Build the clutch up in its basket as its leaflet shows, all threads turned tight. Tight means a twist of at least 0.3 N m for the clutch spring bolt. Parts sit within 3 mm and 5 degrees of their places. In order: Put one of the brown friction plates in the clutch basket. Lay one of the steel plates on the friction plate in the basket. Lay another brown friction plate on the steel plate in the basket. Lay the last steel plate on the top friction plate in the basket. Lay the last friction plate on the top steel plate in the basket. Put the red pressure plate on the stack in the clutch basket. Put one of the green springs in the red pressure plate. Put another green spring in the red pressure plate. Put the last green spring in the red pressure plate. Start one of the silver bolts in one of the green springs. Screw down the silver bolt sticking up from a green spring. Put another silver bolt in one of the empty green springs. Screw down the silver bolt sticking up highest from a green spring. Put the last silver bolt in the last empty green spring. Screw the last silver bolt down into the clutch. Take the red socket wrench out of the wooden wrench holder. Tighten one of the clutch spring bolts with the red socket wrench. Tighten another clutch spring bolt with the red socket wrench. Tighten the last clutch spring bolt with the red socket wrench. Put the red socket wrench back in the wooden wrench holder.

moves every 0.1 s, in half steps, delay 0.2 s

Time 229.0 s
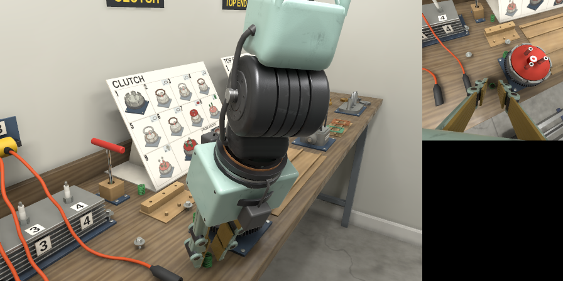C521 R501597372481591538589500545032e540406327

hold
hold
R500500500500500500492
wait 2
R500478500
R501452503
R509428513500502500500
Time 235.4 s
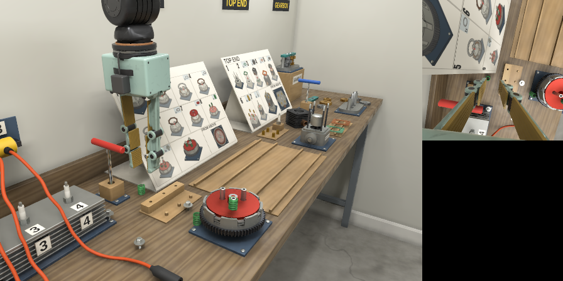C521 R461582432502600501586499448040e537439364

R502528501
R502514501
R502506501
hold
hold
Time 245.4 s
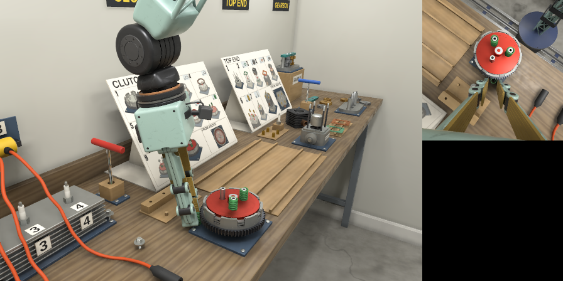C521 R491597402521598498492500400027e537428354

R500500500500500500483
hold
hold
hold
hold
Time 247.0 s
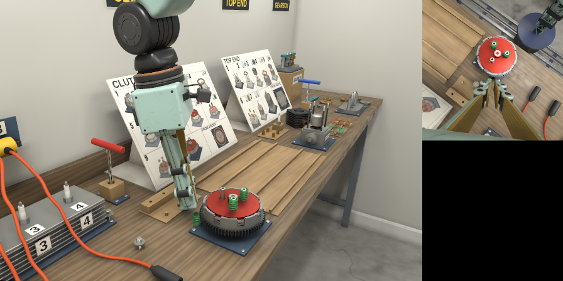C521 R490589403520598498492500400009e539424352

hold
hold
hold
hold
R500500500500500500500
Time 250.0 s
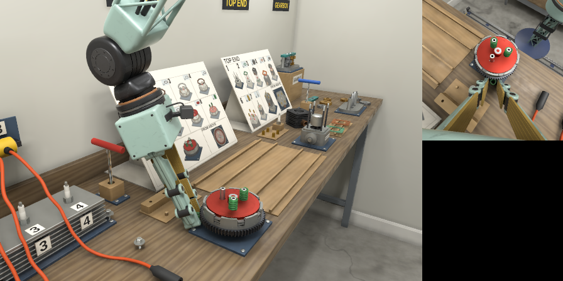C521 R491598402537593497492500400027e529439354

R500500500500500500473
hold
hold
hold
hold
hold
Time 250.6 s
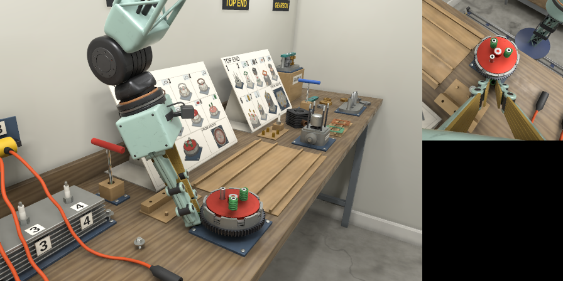C521 R491598402537593497492500400017e529438354

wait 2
R499500502
R496500505
R495500506
R492500507
R491500509
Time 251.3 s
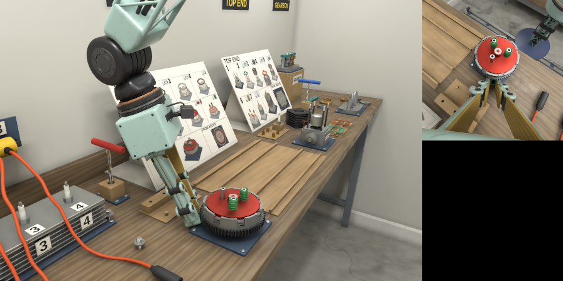C521 R491598402538593496492499400017e529439354

R489500510
R488500512
hold
hold
R487500514
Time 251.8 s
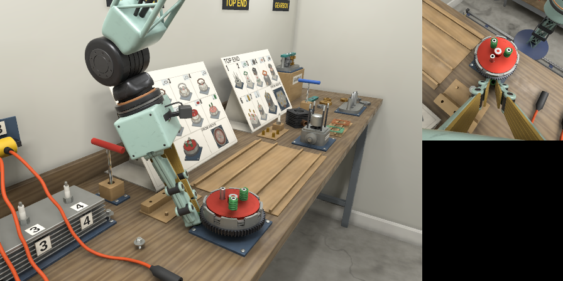C521 R491598402539592495491499400017e528440355

R486500516
R483500517
R482500520
R479500521
R478500523
R480500524
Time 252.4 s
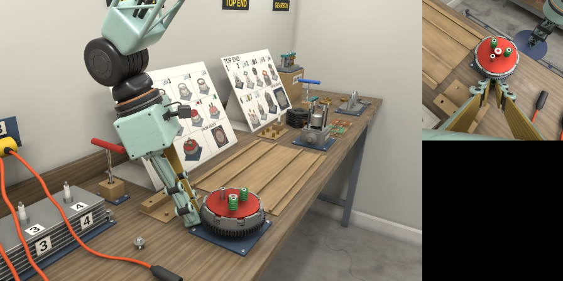C521 R491598402539592494491498400017e528442355

R480498524
R482498525
R482498525
hold
hold
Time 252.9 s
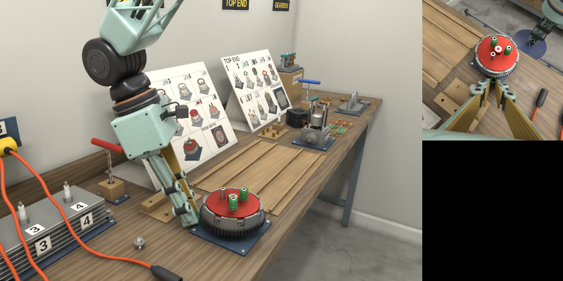C521 R490598403539592494490498401017e528443355

R487498518
R492498512
R497498505
R502498501504496502510
R502500501502498501508
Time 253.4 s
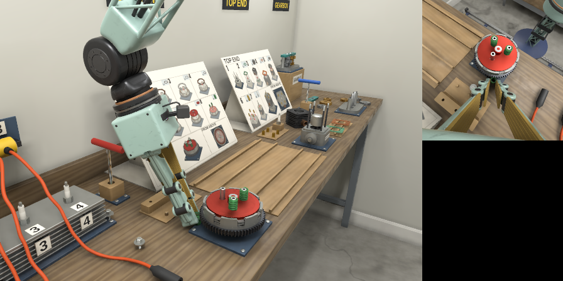C521 R490598403538592495491499400017e528441355

R502500501
hold
R498500499501498498500
R501500498501490498500
R502502496500480500500
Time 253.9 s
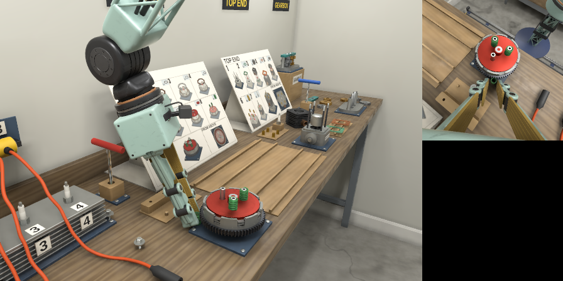C521 R490598403537593497492500400025e529439354

R504502495500476500500
R504500495500480500500
R504500497500488500500
hold
hold
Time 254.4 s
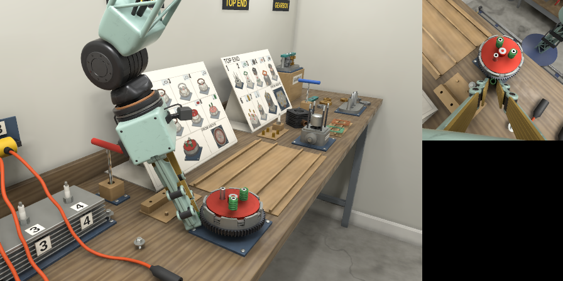C521 R491598402538593503508500400025e528437351

R500502500500500500489
hold
R500500500
hold
hold
hold
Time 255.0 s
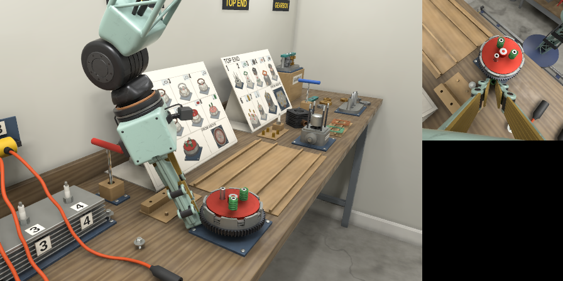C521 R491598402537593503509500400017e528437351

R498500504502500501500
R498500508
R499500513503500499500
R497500516504500500500
R497500521
R496500522505498503500
R494500526
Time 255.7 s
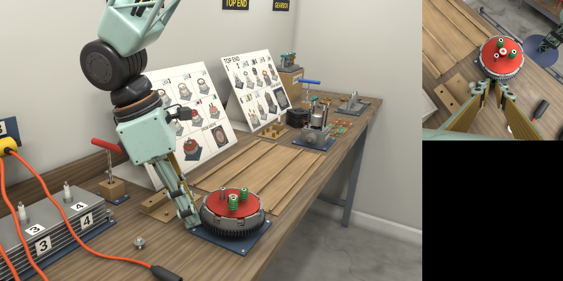C521 R491598402538592503508500400017e528437351

R494500528507496503506
R495500531
R495500531
hold
R499502502500500500500 B500500500
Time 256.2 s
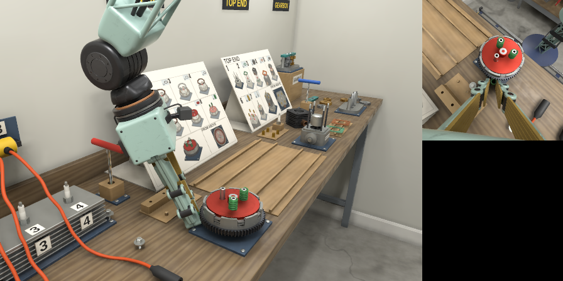C521 R491598402538592503507500400019e528438351

hold
hold
hold
hold
R500502509502498501510
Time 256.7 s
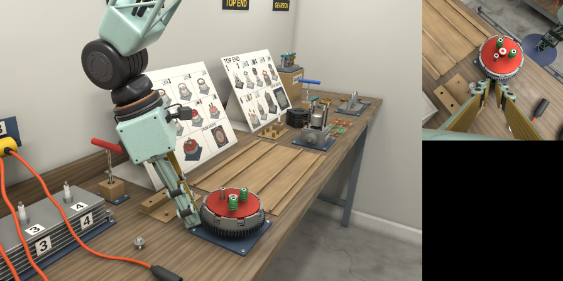C521 R491598402538593502506499400017e528438352

R500502513503498499504
R499502517504498500500
R498502519
R498502519504498502500
R498502523
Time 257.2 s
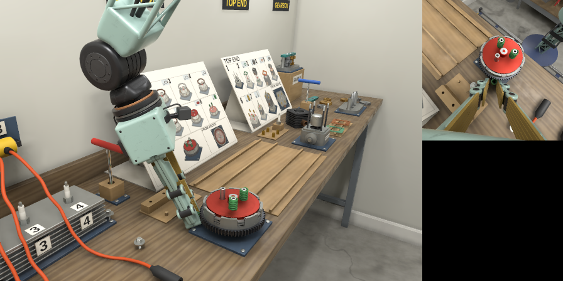C521 R491598403538592503507500400023e528438351

R498502523505498503500
R497502525508498502507
hold
R497502525505496503490
R496502527505496503500
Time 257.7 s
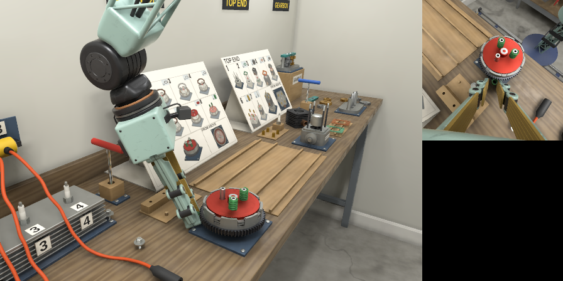C521 R491598403539592503505501400026e528439352

hold
hold
hold
R495502533
R495502533510494502500
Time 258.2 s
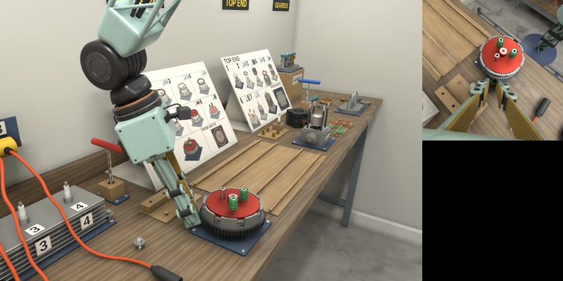C521 R491598403539592502505500400021e528439352

R495502533510494502504
hold
hold
hold
hold
hold
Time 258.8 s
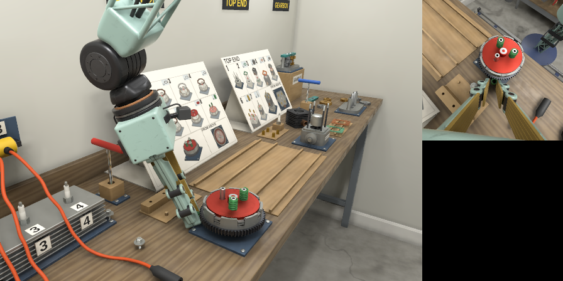C521 R491598403539592502505500400021e528439352

R495502535
R494502537
R493502539
R491502538510494502490
R491500538
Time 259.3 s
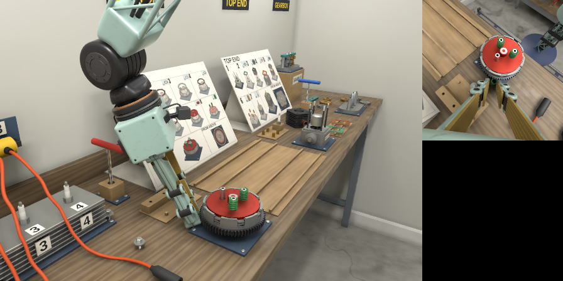C521 R491598403539592502505500400022e527439352

hold
R489500541509494504496
hold
hold
hold
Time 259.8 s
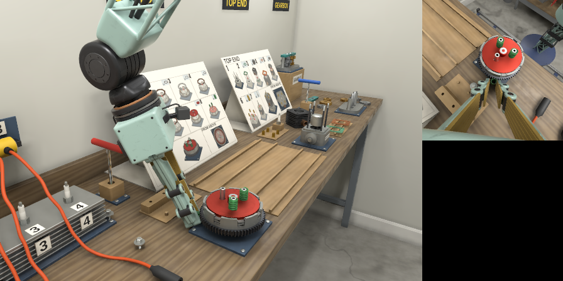C521 R491598403539592501504499400019e527440353

hold
hold
hold
hold
hold
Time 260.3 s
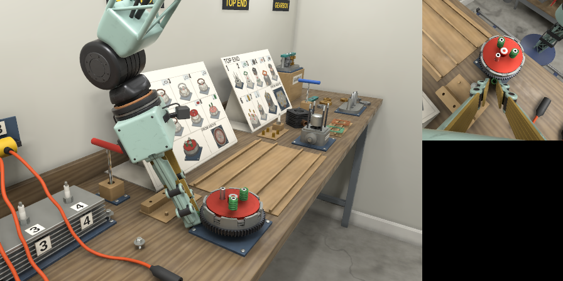C521 R490598403539592501504499400022e527440353

hold
hold
hold
hold
hold
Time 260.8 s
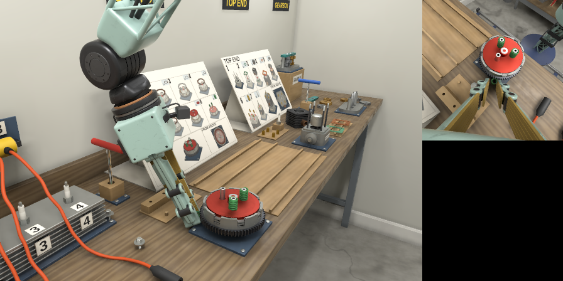C521 R490598403539592501504499400022e527440353

R491500538
R490500540
R488502539
hold
R487500538
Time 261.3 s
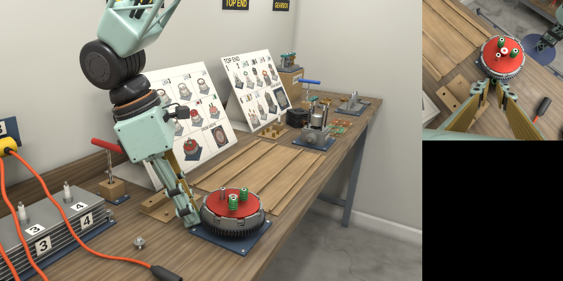C521 R490598404539592501504499400022e527440353

hold
hold
hold
hold
hold
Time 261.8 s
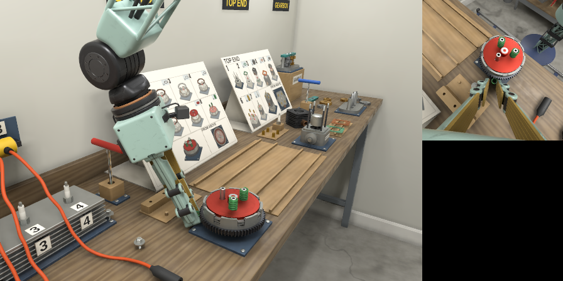C521 R490598404539592501504499400022e527441353

hold
hold
hold
hold
hold
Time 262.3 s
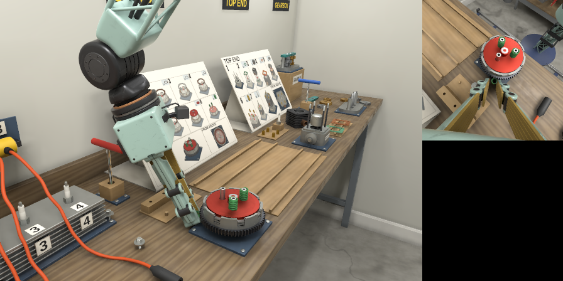C521 R490598404539592501504499400022e527441353

hold
R487500538509492504500
hold
hold
hold
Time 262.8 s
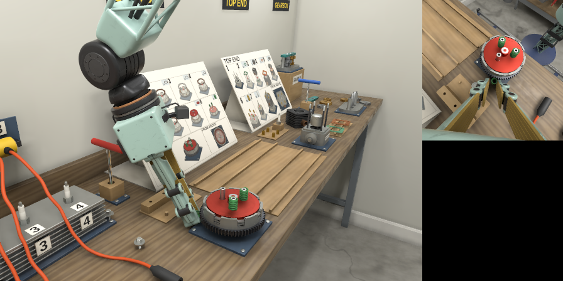C521 R490598404539592501504499400022e527441353

hold
hold
hold
hold
hold
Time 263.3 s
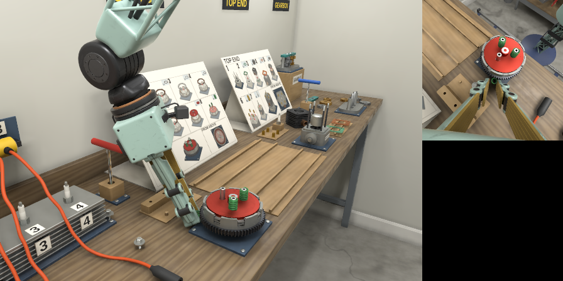C521 R490598404539592501504500400022e527441353

hold
hold
hold
hold
R488502539
